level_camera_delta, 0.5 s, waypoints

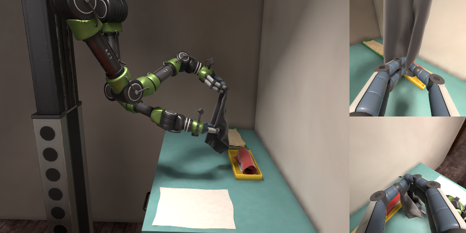R 220 266 1340, 64 51 -58, -68 0 -74, 0, tips 0 -8 146, 12 1 146, -12 2 147. L 189 456 1315, 79 30 54, 56 0 -83, 0, tips 0 7 146, 12 -4 148, -12 -3 147. Base. Camera 1491, 0 28 96, 100 1 0

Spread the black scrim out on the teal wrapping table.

R518502490506497507500t500525486i500482490m500481490 L474492516503521497500t500475485i500522488m500521489 B501500500
